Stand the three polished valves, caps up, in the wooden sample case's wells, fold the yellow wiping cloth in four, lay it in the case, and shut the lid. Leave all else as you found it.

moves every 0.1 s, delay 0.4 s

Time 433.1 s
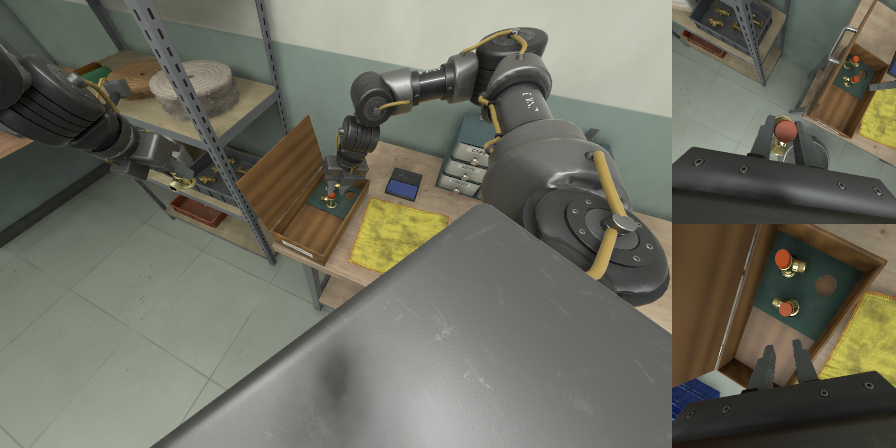C556 R500636364477597507597522510025e572551367 L414587341507591541599499486025e380522259

R473506476492538495500e446498503 L454485520
R469506482493537495500 L468489515501497501500
R467506488494536495500e446492496 L483494508e510500508
R467505493495533495500e453493495 Le506500504
R472503496496526496500e465496495
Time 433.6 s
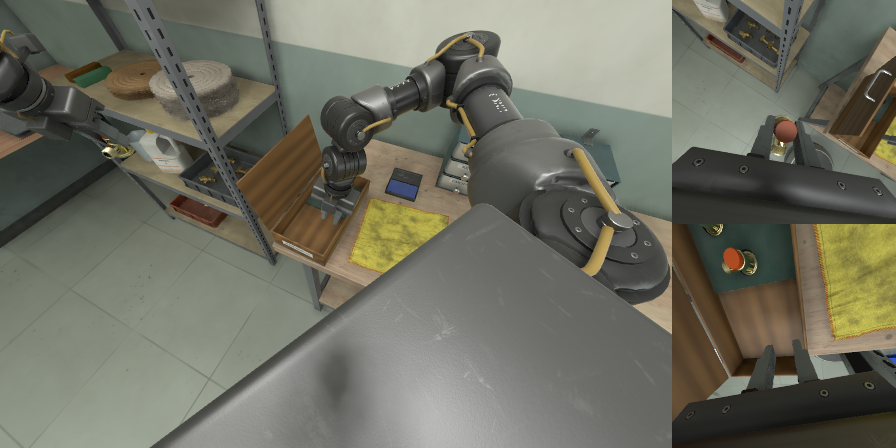C556 R494639344486599503585513449025e551551369 L384577354503591542600499495025e388518264

R479502496497519497500e476504496 L501499499
R489501499498510499500e489502498
R496500500499504500500e496500499
hold
hold
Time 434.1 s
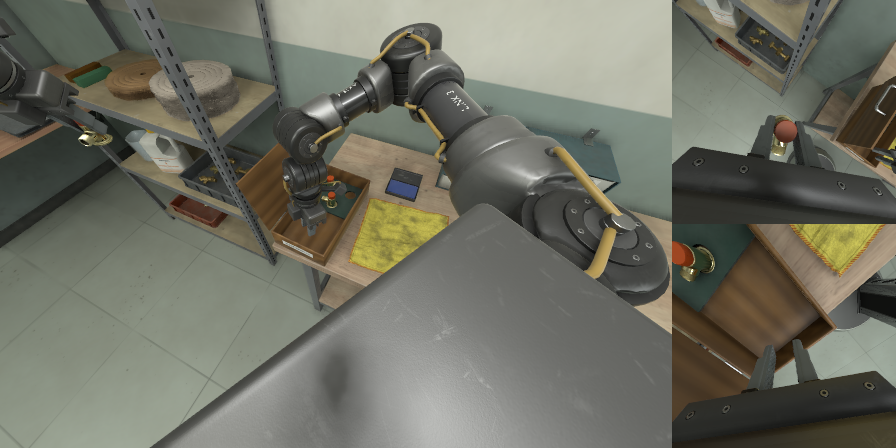C556 R479642340495600499548501412025e531550367 L377575356501591542600500497025e391518267

hold
B500500497
B498500490
B496500477
R502500500 L502499500 B494500463
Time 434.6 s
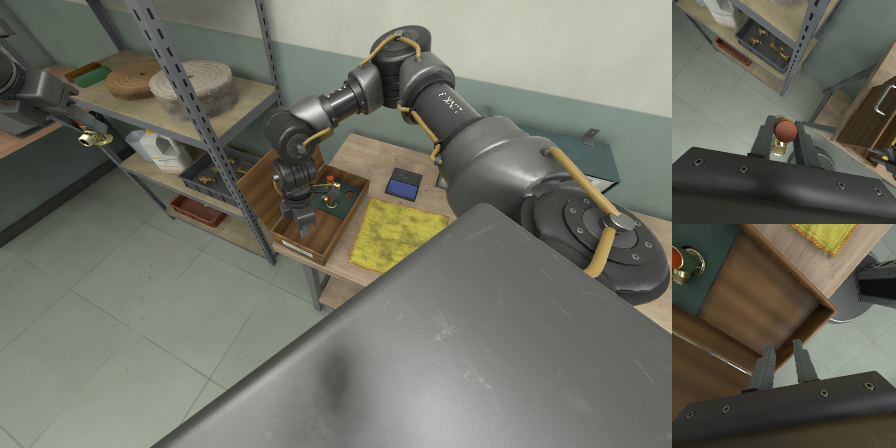C556 R477642339496600498543500410025e530550367 L377575356501591542600500497025e390518266

L504498501 B492500450
R504500501 L505498502 B490501440
B488501430
L502499500 B487501423
L501499499 B486501418
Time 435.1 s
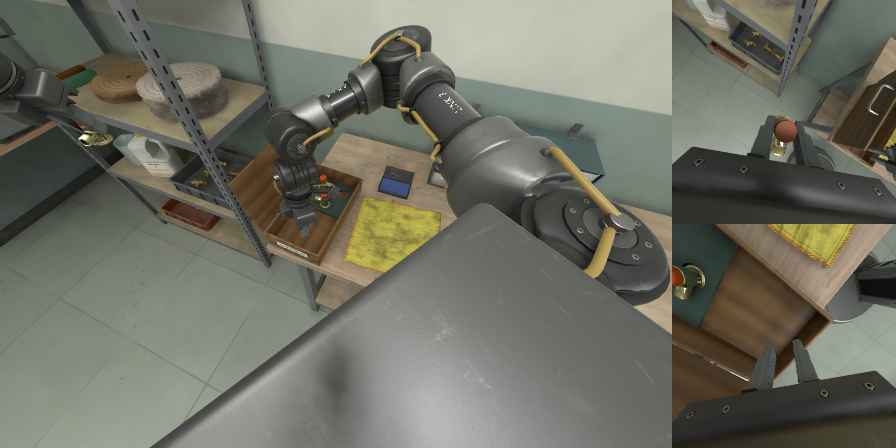C556 R477642339496600498543500410025e533550366 L378575356502590543600500497025e392518269

R501499498500501500500 B485501413
B484501411
B484501411
B485501414
B486501419
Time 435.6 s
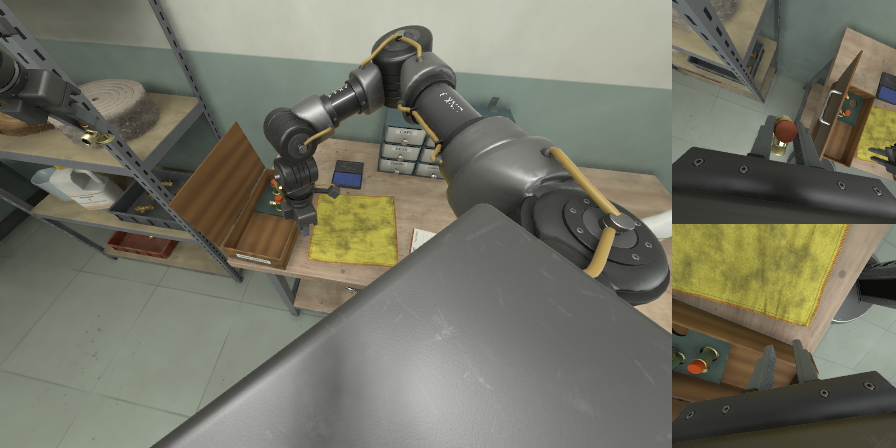C556 R477642339496600498543500410025e535550366 L378575357501591542600500497025e393518270

L499499499 B487501427
B489501435
B491501445
R499500500 B492501457
R498500500 L498500499 B494500471
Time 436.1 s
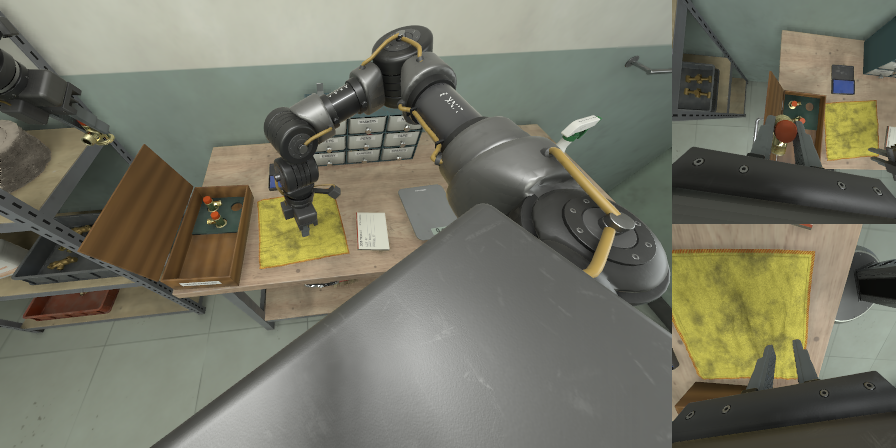C556 R477642339495600498542500409025e534550366 L378575357501591542600500497025e392518269

B496500484
R497499498500499500500 L496500496
hold
hold
hold
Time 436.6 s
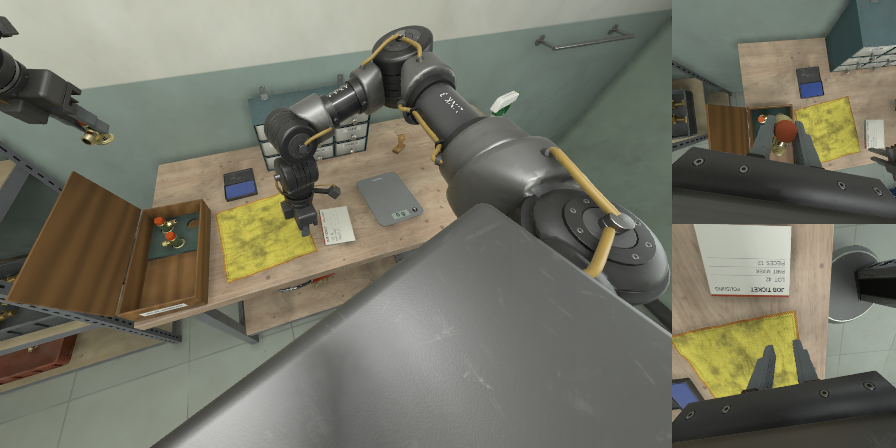C556 R477642339495600498542500409025e530551367 L378575357501591542600500497025e390518267

L502499501
hold
R501500500
hold
hold
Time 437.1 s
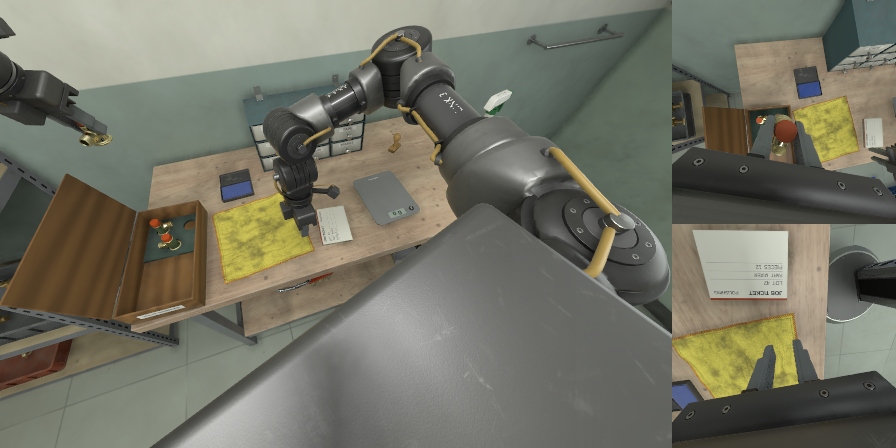C556 R477642339495600497543500410025e530550367 L377575356501591542600500497025e390518266

L500511500500498500500
L501524500500496500500
L502544501500494500500
L501556501500492500500
L500568501499490500500
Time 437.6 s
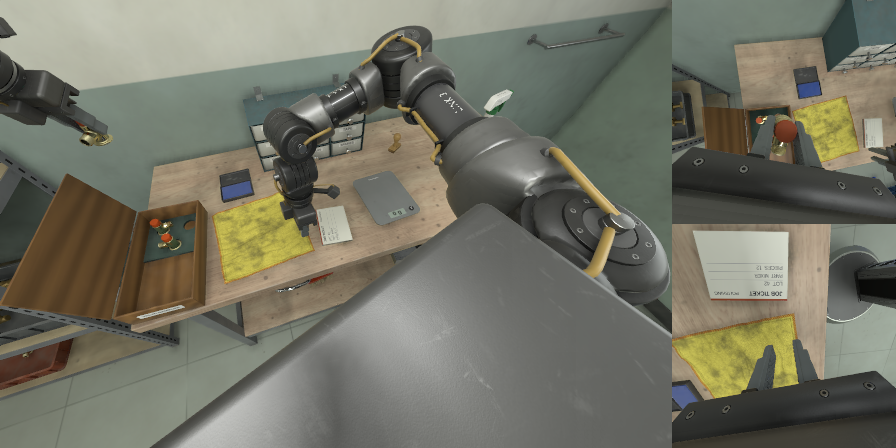C556 R477642339495600498543500410025e530551367 L377575356501591542600500497025e390519266

L501572501499489500500
L502574501500488500500
L502573502501488500500
L501572501501488500500
L501573501500489500500
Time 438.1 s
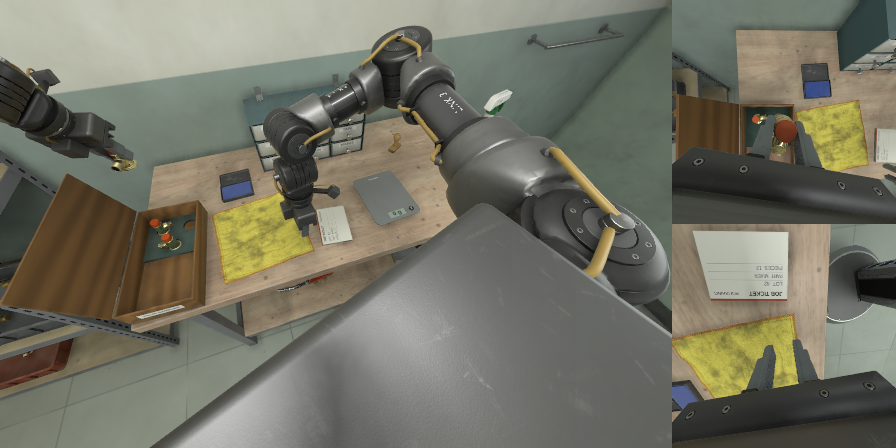C556 R477642339495600498543500410025e530551367 L378600357496591541599500510025e384535267

L501569501500490500500
L502564501501490500500
L501550501501492500500
L501534500501494501500
L500516500
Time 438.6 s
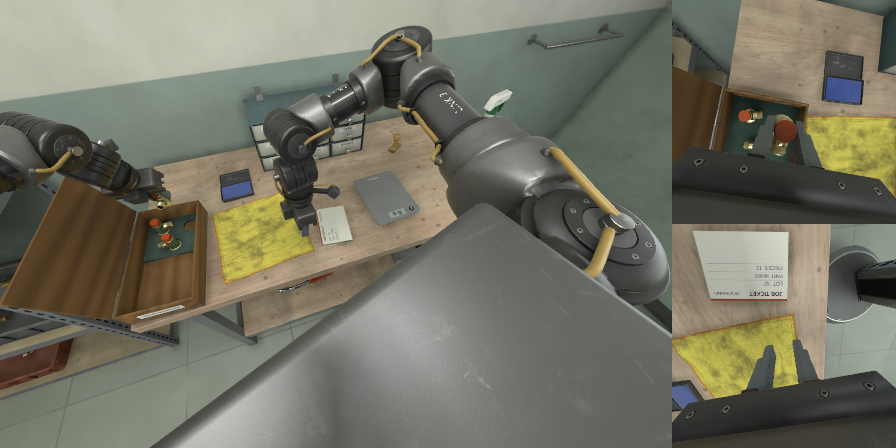C556 R477642339495600498543500410025e530551367 L378636358488591540596500529025e387558271

L501506500500499500500
hold
hold
hold
hold
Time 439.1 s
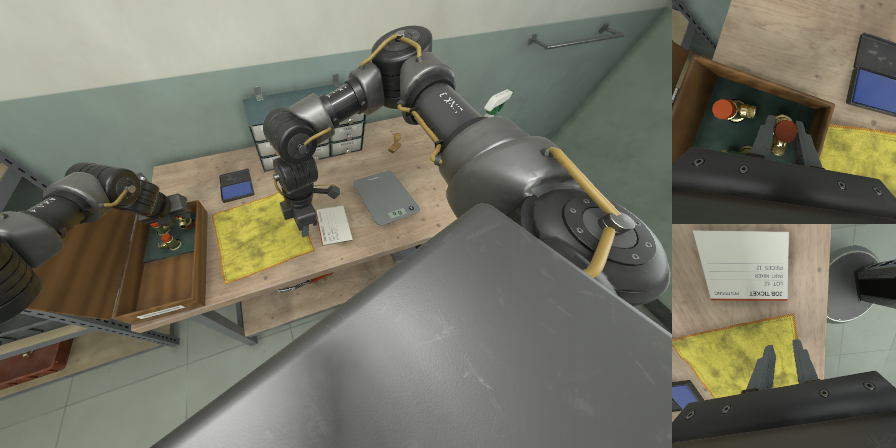C556 R477642339495600498543500410025e530551367 L379655358483590539592500539025e392569273

hold
L500499500
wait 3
L500500500
L500503500
L501505500
L501506500
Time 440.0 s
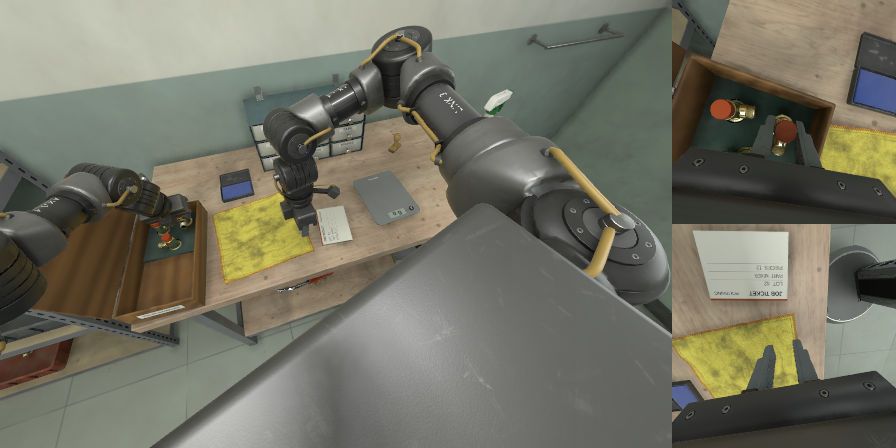C556 R477642339495600497543500410025e530551367 L379654358484591539592500539025e392569274

L500505500
L500506500
L500506500
L500506499
L500504499
hold
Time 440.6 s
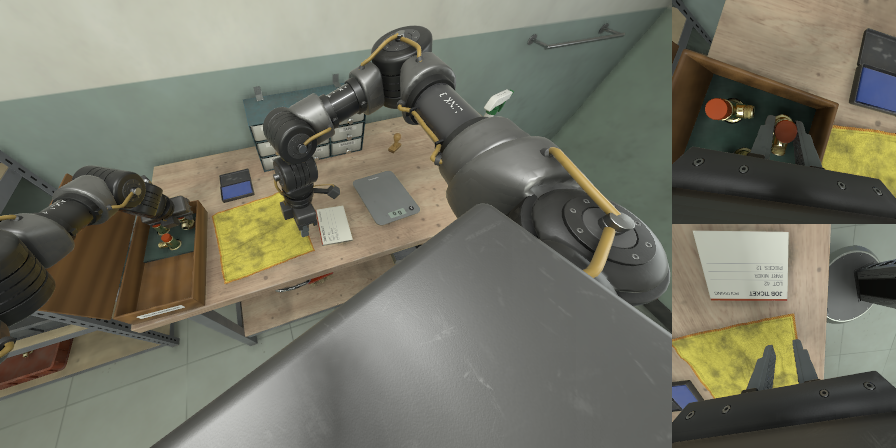C556 R477642339495600497543500410025e530551367 L379657358484591539592500539025e394571274

L500500500
hold
hold
R501507500 L500500500500500500513
R502515500 L500498500
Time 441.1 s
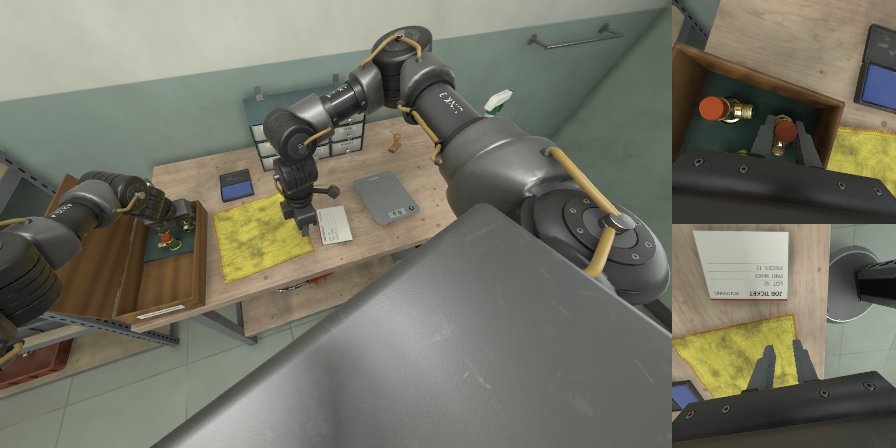C556 R477642339495600498543500410025e530551367 L379659358484591539592500539025e394572274

R504524499500501500500 L500489500500497499500
R504528500 L500476499499492497500
R504527500500501500500 L501459498498487494500
R503521500 L504447496498483491487
R502511500 L510448490498480489500
L518459481497478489500
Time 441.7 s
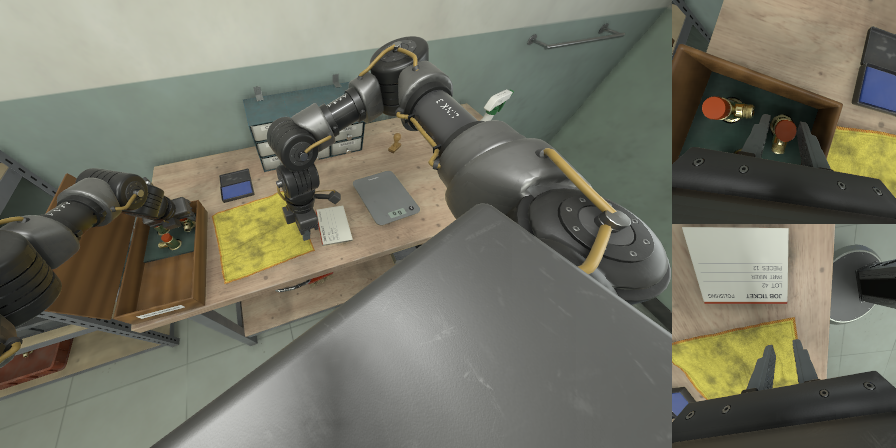C556 R478650339495600497542500409025e530557367 L379656358484591538591498542038e394570274

L530480468496476489500
R500499499 L539496458496475488500e479501484
L543506454496471487500e482502486
L542508456495468487500e488495490
L539508460494466487500e495490497
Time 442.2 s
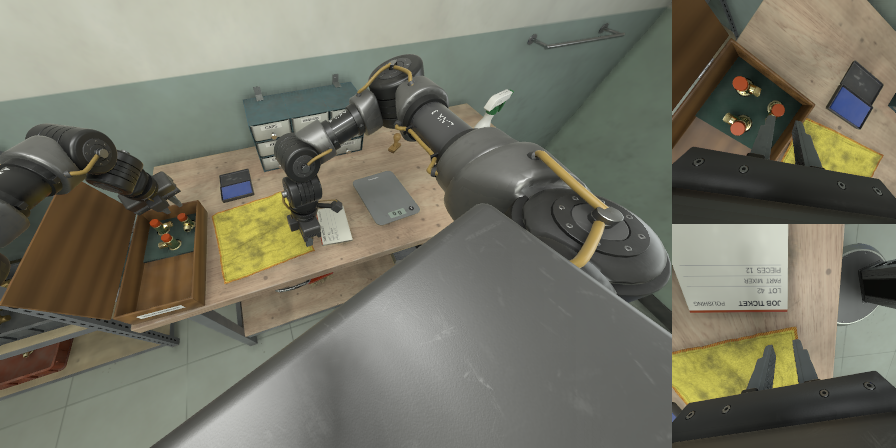C556 R479656339495600497542500409025e531561367 L385635352487595530571487570025e388558272

L537509462492465488500e500488501
L536508463492464489500e502487503
L535509463491464490500e504486504
L533510464491465490500e503487503
L532513466491467491500e503494504
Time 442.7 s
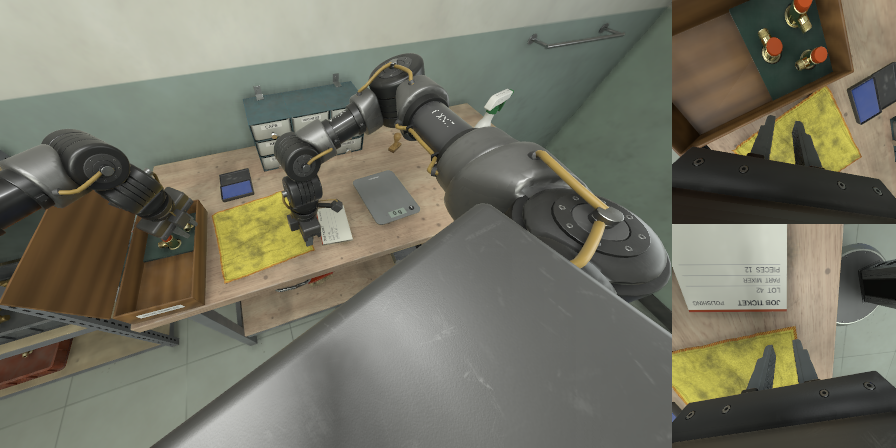C556 R479655339495600498542500409025e531560367 L404638332494598518524483596025e382556268

L527524472493473493500e504505504
L519533480495480496500
L510535489497489497500
L504530495
L500517499
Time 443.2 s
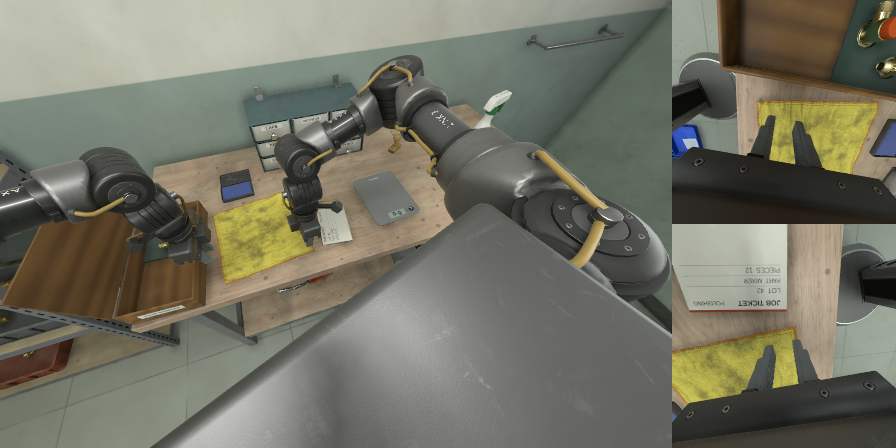C556 R479656339495600498542500409025e531561367 L420644317502600505468496595025e384552269

L500507500500500500500
hold
hold
hold
hold
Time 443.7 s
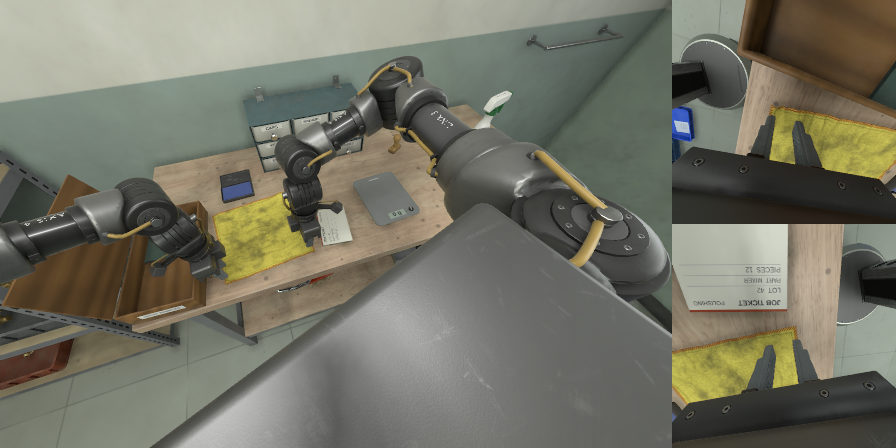C556 R479657339495600498542500409025e531561367 L423657314505600502459500591025e385561269

R499511499500501500500 L499511498
R498521498 L499521496
R498528498 L499528495
R498526499 L499525497
R499518499 L499517498
R500509499501500500475 L499507499500500500475
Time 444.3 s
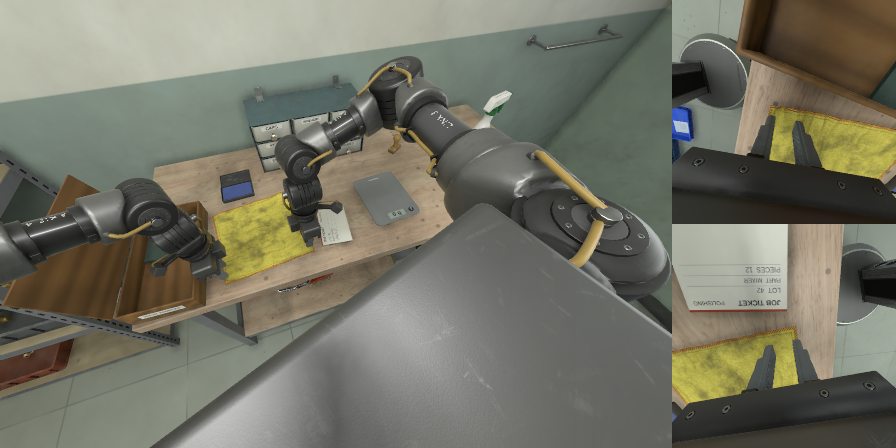C556 R479659339495600498541500409025e530564366 L422659314504600502459500591025e385564269

R501504499 L500502499
L500503499
hold
R500504501499500500500
hold
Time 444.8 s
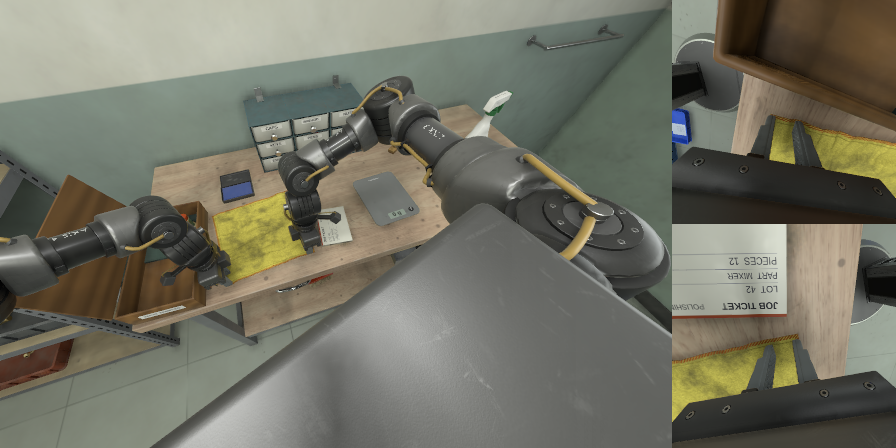C556 R478667339495600498541500409021e528570365 L422667313504600502459500591025e386569269

hold
hold
hold
R501494500500499500500 L498493501
R501482498e499484503 L497481501
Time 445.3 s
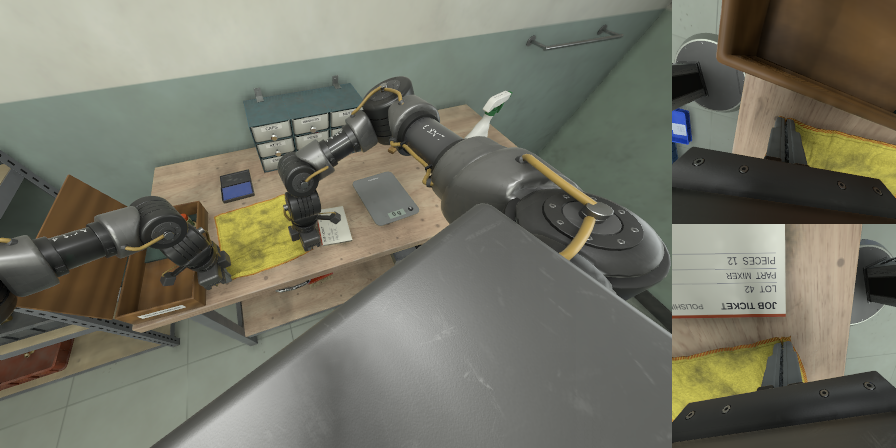C556 R478667339495600498541500409002e529570366 L422667313505600502459500591001e385569269

R500466493500502500500 L496465500500502500500e492471499
R499455485500505500500 L495454497500505500500
R498448478500508500500 L493447494500508500500
R497447474500509499500 L492447493499509500500
R496447474499510499500e480448494 L491447494499509500500
R496448474499509499500 L491448495499509500500e493455490
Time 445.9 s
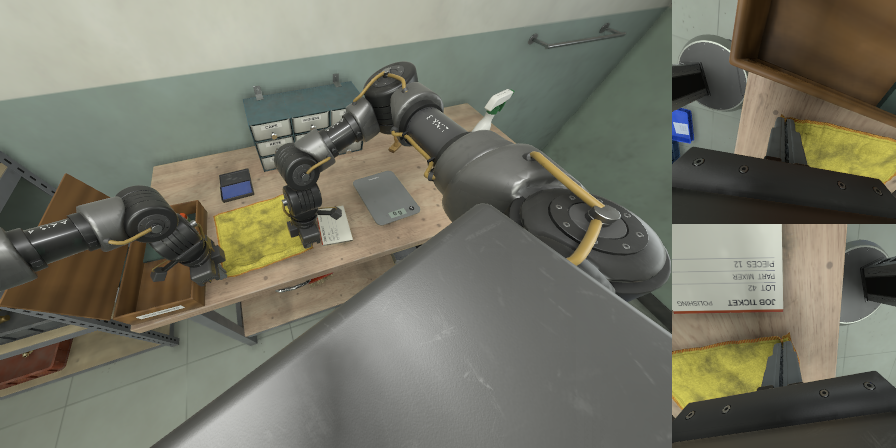C556 R478655336495600498539500408002e529560366 L421655312505600502461500592001e383559267

R495448474500509500500e482442488 L491448494500510500500e494450488
R496448472500510500500e483444484 L492448493500510500500e496453486
R496448474500510500500e486445482 L493449493500510500500e497459485
R496451476500509499500e490453482 L494452495500509500500e498469487
R494461484500508499500e494465485 L494461502501508500500e500478491
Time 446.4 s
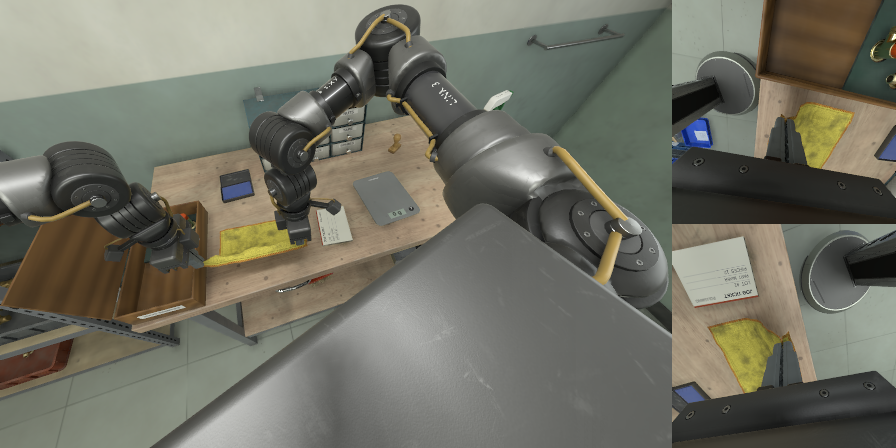C556 R477630324495600499524500403002e521538363 L417630309505600501476500597001e379539263

R494473495501507500500e497474488 L494472510502507500500
R495491512503505500500e501490497 L495491522503505500500
R496506526505503501500 L497506533505503500500
R497519538507502501500e504508505 L497520542507502501500
R497526546508501501500e505507505 L497526546508501501500
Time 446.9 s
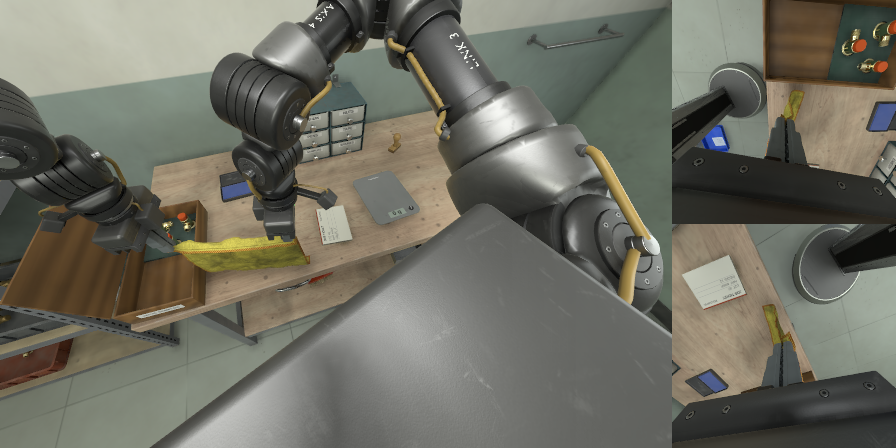C556 R474609315495600501510502400002e516517356 L413609309505600502490498599001e378524258

R497529548508500501500e505511506 L496529548508500501500
R497529547508500501500 L497529547509500501500
R497529547509500501500 L497530547509500501500
R498529548509500500500 L498530548509500501500
R498529548509500500500 L497530549509500501500
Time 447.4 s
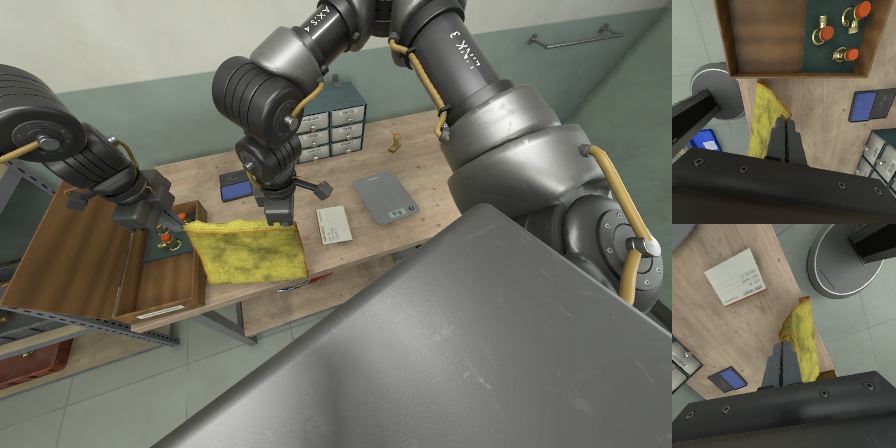C556 R472617331494599511507512401002e518520357 L412617327505599511493489599001e384531266

R497529547508500501500 L497530548509500501500
R497529546508500501500 L496529547509499501500
R497528544508500501500 L497528545509499500500
R498523537507500501500 L498523538508500501500
R498517527506500501500 L499517528506500501500
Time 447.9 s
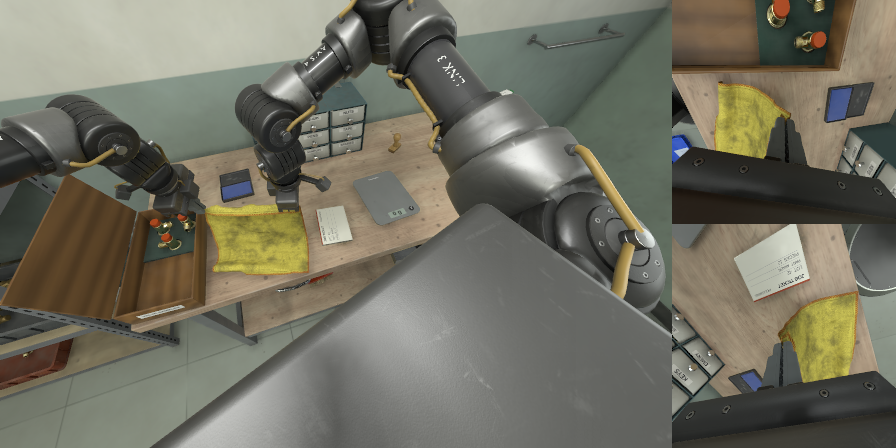C556 R471631354494597524507524403002e520532362 L410631350504597524494476597001e394544276

R499509515 L499509515
hold
hold
hold
hold
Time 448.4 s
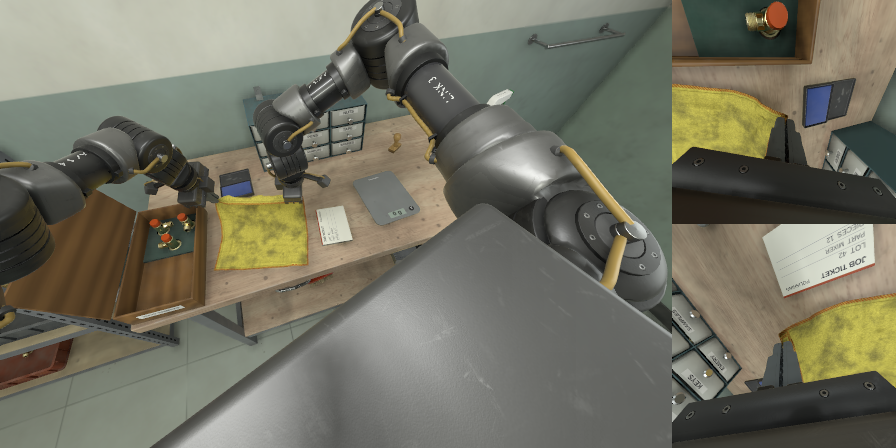C556 R470641370493594533507534406002e521541364 L409641366503594534493467594001e406556283

hold
R502503489498500500500 L502503489498501500500
R504506476495500500500 L504507476496501500500
R506510461493500499500 L506511460493500499500
R507513453491500499500 L507513451491499499500e474494487
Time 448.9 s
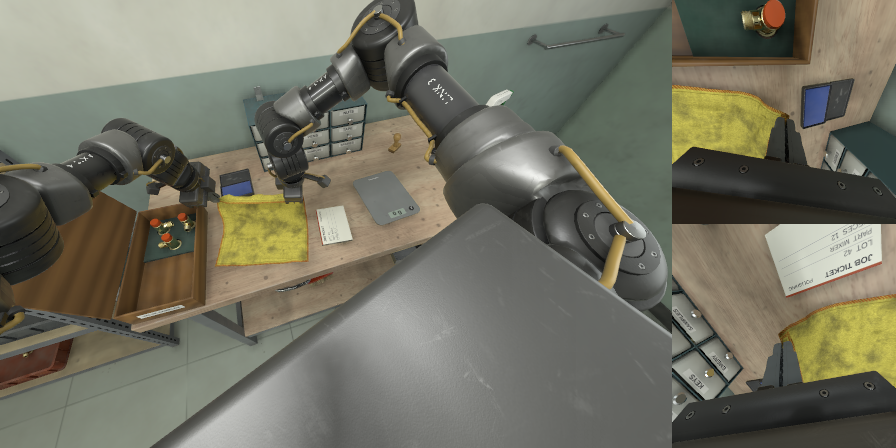C556 R470641370492594534507534406002e522541364 L409641366503594534493466594001e406556283

R507516449489499499500 L508516447489499499500
R507518450488499499500 L507518448488500499500
R507520453487499499500 L507521452486500499500
R506522458486500499500e498520501 L505523457486500499500
R503527468487500499500e501522501 L504528467487500499500
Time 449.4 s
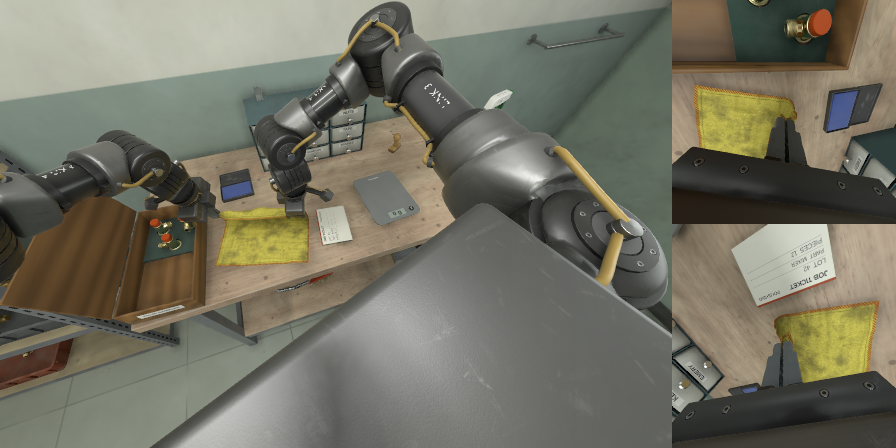C556 R473646353493597522507523403002e521545364 L412646349503597524493477597001e395554278

R502530478489500499500 L501530478489500499500
R500529493494500500500 L501529492
R500525503497500500520 L500525503497500500520
R500515506 L500515505
R501506502 L500506503
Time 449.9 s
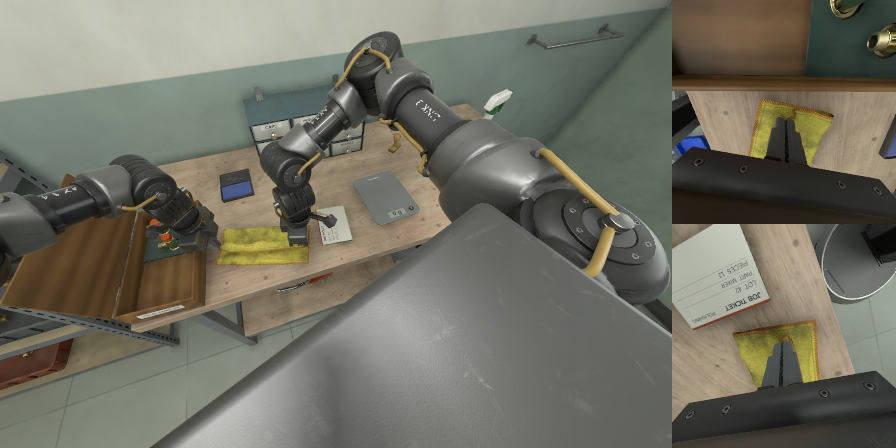C556 R475658335495600502508503400002e519555364 L414658330505600503492497600001e394560276

hold
hold
hold
R499498501 L500498500
R500490501 L500489500
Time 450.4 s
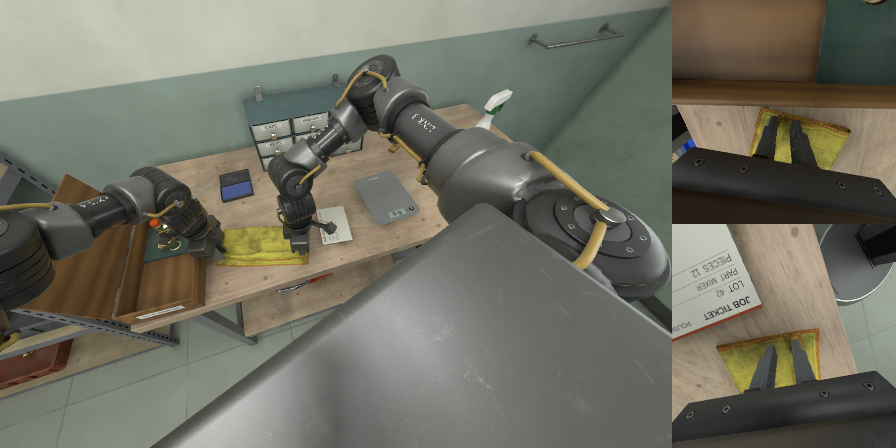C556 R475665336495600500508500400022e520561364 L414665331505600501493500600021e398565278

R499480502500499500503 L501480499500498500503
R496474507500492500500 L504474493500492500500
R491475515500485500500 L509476486500485500500
R485484523500476500500e497481500 L514484480500476500500
R481492527500471500500e492486497 L518492478500470499500e484499490
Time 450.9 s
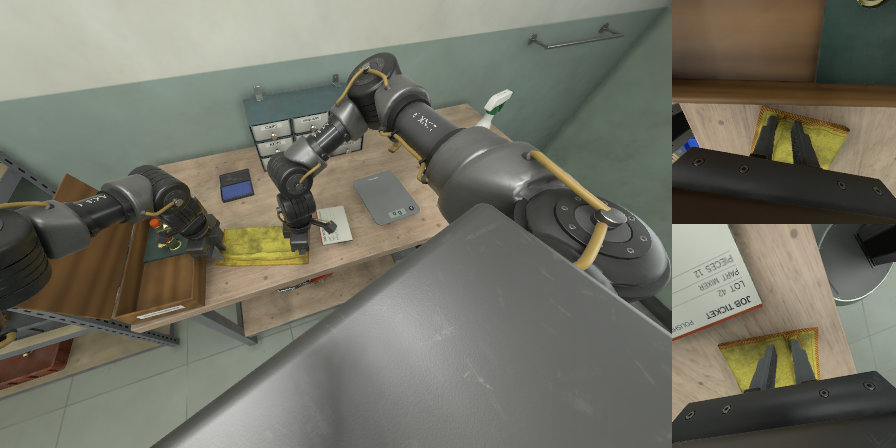C556 R475661336495600500508500400022e521558364 L414661331505600501492500600021e397562277

R477498527500467500500e485490495 L523498479499467499500e490506492
R474499525500466500500e480493493 L525500483499466499500e496509496
R473500520500466500500e476494491 L527501487499466500500
R472501515500466501500 L527500491500466500500
R472500510500466501500 L529500495500466500500e511505507
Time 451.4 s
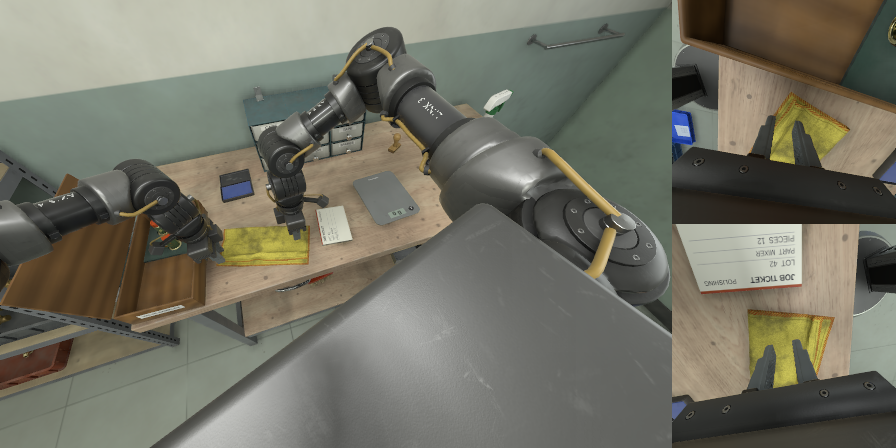C556 R467654346496600497546500411025e519550364 L421654323505600503454499589024e389560273

R472500507501466500500 L528501498500466499500e514501510
R473500504501466500500e472502486 L526500503500466500500e519499513
R474500501500465500500e475505486 L525500507500465500500e523498514
R478501496500466500500e480509488 L522501509499466500500e523498513
R481500495500469501500 L520500511499469499500
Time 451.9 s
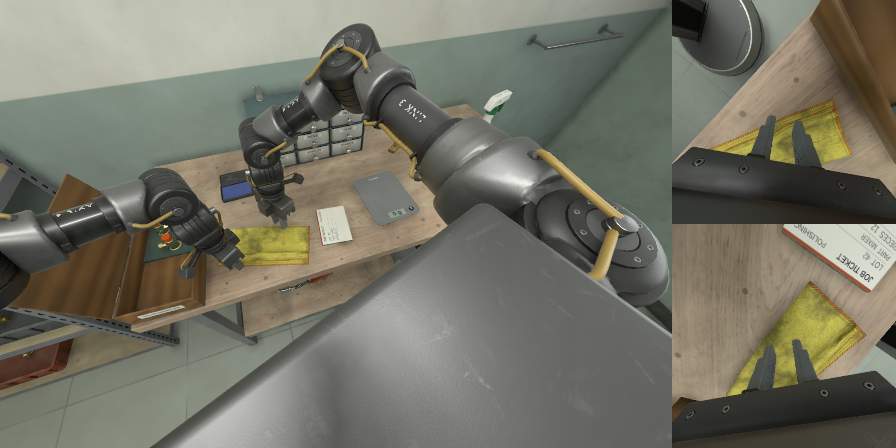C556 R454654353498600495586500449025e506548358 L434654319503600505414500551024e393563275

R487501494500476501500 L514500510500476500500
R491500496501482500500 L509500508500483500500
R495500496501490500500 L504500504500490500500
hold
hold
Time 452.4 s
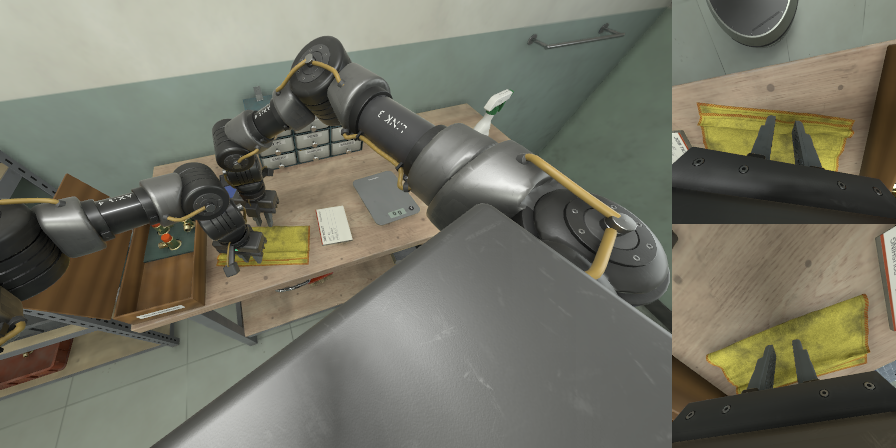C556 R444655352500600494600500499025e496550352 L444654323500600505400500501024e403564281

hold
hold
hold
R500500500
hold
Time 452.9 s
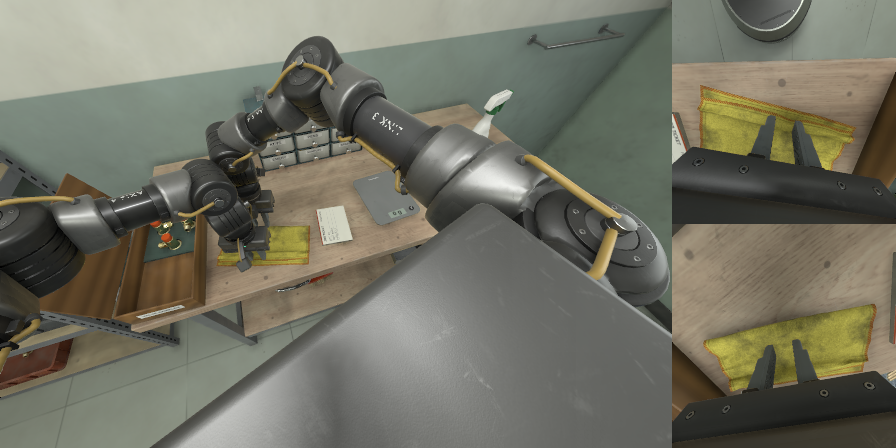C556 R443655351500600495600500508025e494550351 L445654324500600505400500492024e404564282

hold
R502512501499502500500e503516502 L501512501501502500500
R504524502499504500500e503525502 L501524501501504500500
R505532501499504499500e502531499 L501532501500505500500
R504528502500503500500e500524499 L500528502
R502519500e499514498 L501519501
R501509500501501500475e499505498 L500509499500500501475
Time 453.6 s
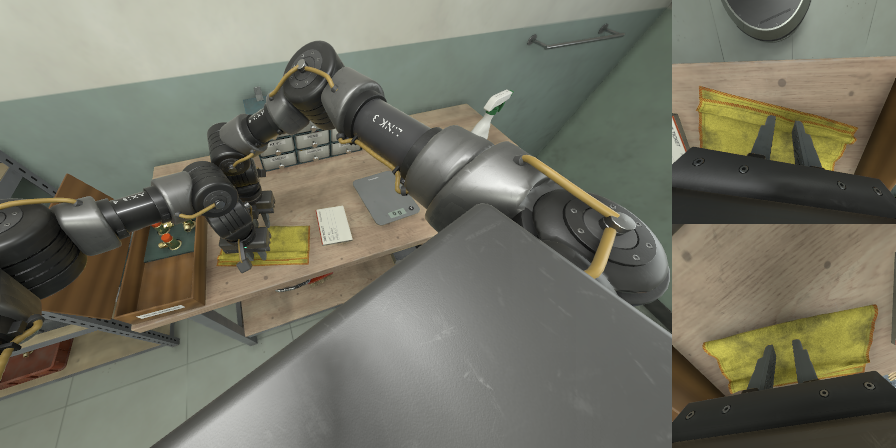C556 R443659352500600494600500505025e495555351 L445659324500600506400500495024e405567282

Re499503498
R500505500 L500503500500500500500
R500505500499500500500
hold
hold
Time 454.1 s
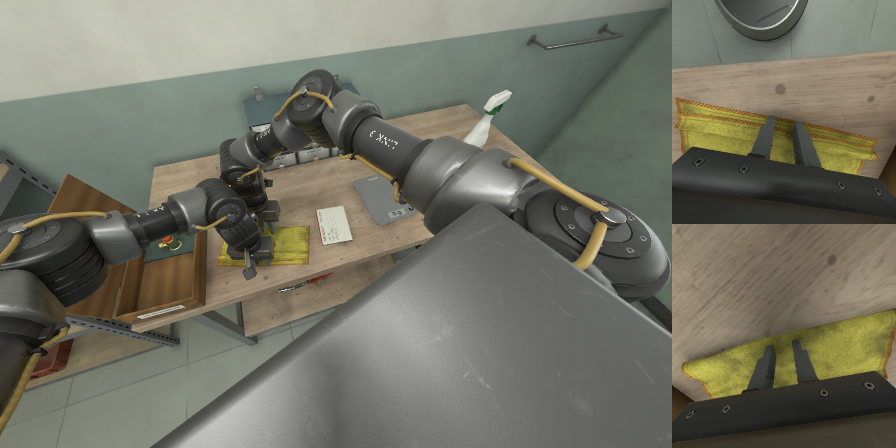C556 R444666353500600495600500502015e494561351 L445666325499600506400499497024e407572282

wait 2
R501494501500499500500 L500493500
R501482501500498500500 L500480500
R500466501 L499464501
R500455499 L500455499e493468502
R500449499 L500449499e494455502
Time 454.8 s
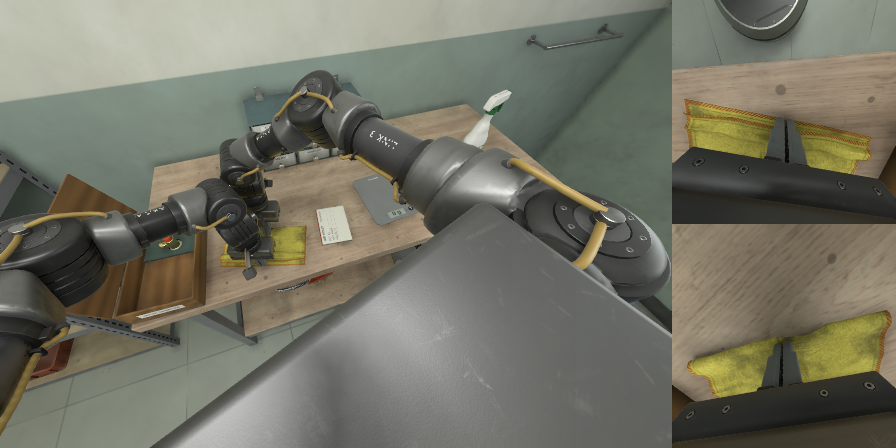C556 R444666353500600495600500502002e495561351 L445666325500600506400500497001e407572282

R500448499499501499500 L501449499e497451502
R501450499 L499450498499501500500e498450500
R500452496499503500500 L498452496499503500500e498448497
R501458485499509500500 L493457486497509500500e491449491
R504467471497516500500 L489467473496516500500e484460486
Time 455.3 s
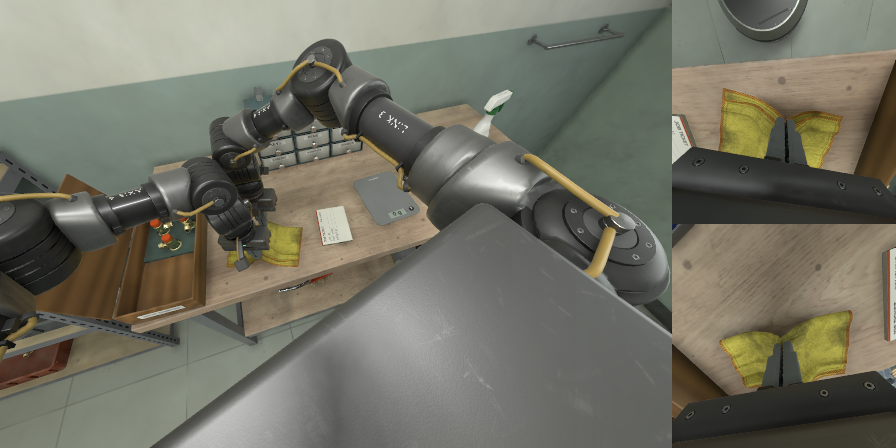C556 R444649352500600495600500504002e498546354 L445648325500600506400500497001e404555283

R505479457496522500500 L484480460495522500500e478475483
R505489449495526500500 L480490454494527501500e476483482
R505496444494529501500 L478497453493529502500
R504498444494530502500 L479498454493529502500
R504498442495530502500e499511502 L480498455494529503500
